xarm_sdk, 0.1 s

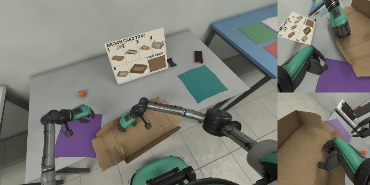R 439 118 825, -1 -1 -100, -6 100 -1, 47, tips 15 15 124, 21 78 125, 4 78 125, -12 78 122, -28 80 109. L 540 311 900, 0 0 -100, -40 92 0, 4, tips 15 -33 124, 16 -60 125, 6 -44 75, -10 -40 66, -22 -39 60. Base. Camera 201 111 1601, 49 -15 -86, -34 -94 -4
right.set_servo_cartesian([438.8, 118.0, 824.6, -179.4, -0.5, -176.4])
right.set_gripper_position(419)
right.move_thumb(14.8, 15.4, 124.2)
right.move_index(20.9, 77.8, 125.4)
right.move_middle(3.8, 77.6, 125.2)
right.move_ring(-12.3, 78.1, 121.8)
right.move_little(-27.7, 80.1, 108.9)
left.set_servo_cartesian([540.3, 310.8, 899.8, -180.0, -0.2, -156.5])
left.set_gripper_position(37)
left.move_thumb(15.0, -32.9, 123.9)
left.move_index(16.0, -60.3, 125.3)
left.move_middle(6.0, -44.0, 74.5)
left.move_ring(-9.5, -39.9, 66.0)
left.move_little(-21.5, -39.2, 59.6)
base.move(0.0, 0.0, 0.0)

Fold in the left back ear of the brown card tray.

right.set_servo_cartesian([442.1, 117.1, 824.3, -179.4, 0.0, -176.9])
right.move_index(21.0, 78.2, 125.2)
right.move_middle(3.9, 77.5, 125.1)
right.move_ring(-12.3, 78.3, 121.8)
right.move_little(-27.8, 80.3, 108.9)
left.set_servo_cartesian([540.3, 311.1, 899.3, -180.0, -0.2, -156.5])
left.set_gripper_position(41)
left.move_thumb(15.2, -33.0, 123.9)
left.move_index(16.4, -60.6, 126.0)
left.move_middle(6.0, -43.9, 74.6)
left.move_ring(-9.6, -39.9, 65.5)
left.move_little(-21.4, -39.3, 59.6)
base.move(-0.1, 0.0, 0.0)
